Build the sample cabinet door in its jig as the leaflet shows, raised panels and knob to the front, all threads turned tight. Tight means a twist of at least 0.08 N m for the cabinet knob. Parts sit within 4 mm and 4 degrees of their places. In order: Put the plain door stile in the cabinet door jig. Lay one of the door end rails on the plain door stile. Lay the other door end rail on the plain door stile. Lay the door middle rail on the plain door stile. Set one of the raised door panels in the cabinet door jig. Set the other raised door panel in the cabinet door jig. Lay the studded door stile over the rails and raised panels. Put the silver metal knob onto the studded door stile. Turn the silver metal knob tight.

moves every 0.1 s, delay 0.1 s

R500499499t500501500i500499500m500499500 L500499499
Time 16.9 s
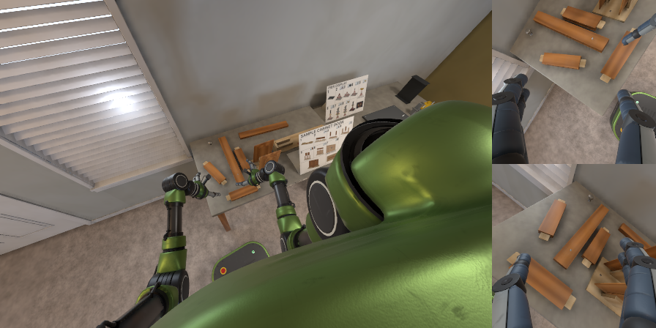C559 R498718361448563558545463581126t500425646i512574647m488574647e545659258 L452705336511581557574531441126t500575645i512426647m488426647e445658229

R495500498502498500500t500509500i500491500m500491500 L503501494501500500500
R488500497505494499500t500512500i500488500m500488500 L508503486502501499500
R477501495509489498500t500511500i500489500m500489500 L511505474504501499500
R468502493512484497500t500510499i500490499m500490499 L511504462506500499500
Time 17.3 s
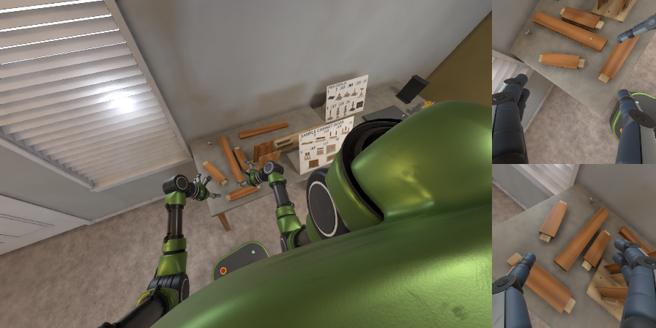C559 R495718360445561558540458582109t500436646i512562647m488562647e545659258 L454706332512580558574532441126t500575645i512426647m488426647e446659224

R458503491516479497500t500511500i500489500m500489500 L500499456507496500500
R449503489520475496500t500511500i500489500m500489500 L484492454507492500500
R442503487523471495500t500504500i500497500m500497500 L463484463507488502500
R437504487525469495500t500517500i500488500m500488500 L446477477505486504500
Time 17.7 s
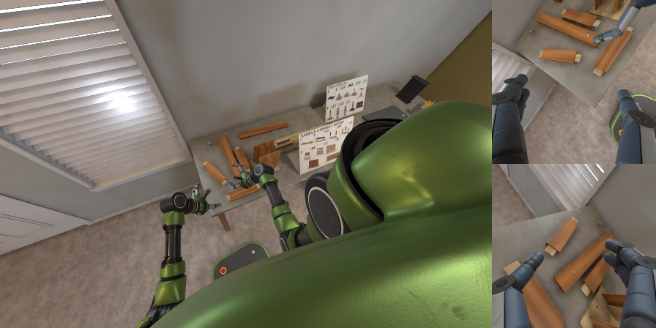C559 R480719358435553554519442579087t500447646i512551647m488551647e545659261 L452704320509576564577536447126t500575645i512426647m488426647e447659210

R435504487526468495500t500502500i500498500m500498500 L435473493503486506500
R434505487526468495500t500516499i500487500m500487500 L430470506502487507500
R434504487526467495500t500496500i500502500m500502500 L430470512501488507500
R434503486526467495500 L432470512501489507500
